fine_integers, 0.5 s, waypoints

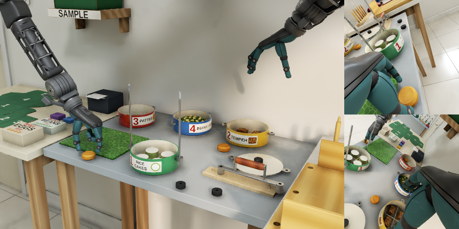R 299 -260 1041, 0 0 -100, 0 100 0, 96, tips 15 -12 123, 21 106 124, 4 106 125, -13 107 122. L -16 212 795, -13 -6 -99, -27 96 -2, 35, tips 15 -12 124, 15 -81 125, 7 -44 74, -10 -40 66. Base. Camera -814 -603 1294, 80 50 -33, 53 -85 0
29855,-25953,104117,-78,31400,-28,9600,1497,-1206,12306,2110,10566,12424,398,10634,12532,-1252,10670,12162,-1648,21173,79547,4000,-29778,592,3508,1473,-1246,12419,1469,-8144,12500,656,-4363,7415,-961,-4007,6558,0,0,0

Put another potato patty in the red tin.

29884,-25949,104124,-78,31396,-24,9600,1492,-1200,12307,2112,10562,12425,393,10631,12533,-1256,10666,12164,-1668,21159,77884,3991,-29790,590,3506,1495,-1276,12418,1472,-8165,12502,657,-4365,7426,-963,-4000,6446,5,-42,-3
